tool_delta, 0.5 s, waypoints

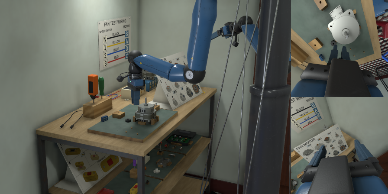R 423 309 2238, -43 42 80, 88 0 47, 94. L -50 585 1865, 0 100 1, 40 1 -92, 16. Base. Camera 713, 0 29 96, 100 0 0

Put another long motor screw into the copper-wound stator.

R500500500 L555443477499500463503 B500500500
